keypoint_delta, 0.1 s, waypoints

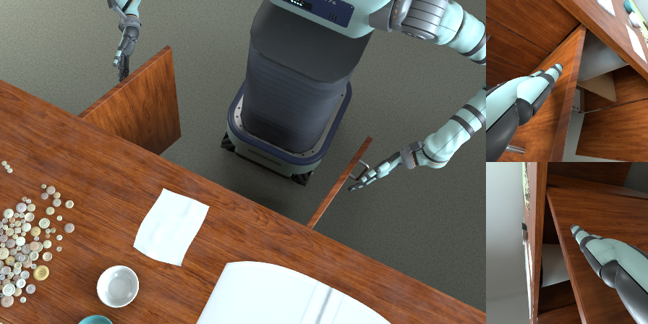R -211 1313 802, 55 -41 -73, -40 63 -66, 25, tips 47 87 62, 23 121 81, 3 128 86. L 395 1321 521, -86 17 48, 31 -57 76, 25, tips 46 -87 62, 23 -120 81, 4 -129 85. Camera 2067, 6 93 35, 100 -6 0

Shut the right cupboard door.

R559515443464468497460472491t500500500m500501500 L500499499498503497501497504t501500501i500500500m500501501
